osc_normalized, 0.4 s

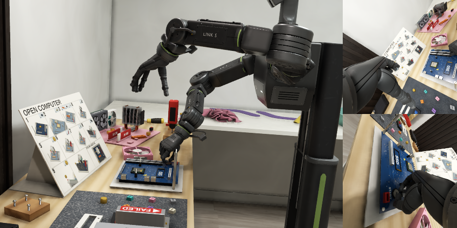R 447 -4 29, 20 -16 -97, 65 76 1, 1, tips 14 29 90, 15 49 91, 6 37 56, -8 33 51, -18 33 47. L 495 295 350, 0 0 -100, -87 50 0, 81, tips 13 10 103, 18 -89 104, 3 -90 105, -11 -90 102, -24 -88 86. Base. Camera 396 1415 513, 3 -98 -20, -100 -5 6

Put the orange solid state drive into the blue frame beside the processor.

[-0.001, 0.001, 0.140, 0.000, 0.000, 0.000, 0.77, 0.000, 0.000, 0.000, 0.001, 0.009, 0.000, 0.000, 0.000, 0.018, 0.000, 0.000, 0.015, 0.000, 0.000, 0.000, -0.003, 0.001, 0.001, 0.000, 0.000, 0.000, -1.00, 0.000, 0.000, 0.000, 0.000, 0.000, 0.000, 0.000, 0.000, 0.000, 0.000, 0.000, 0.000, 0.000, 0.000, 0.000, 0.000, 0.000, 0.000]
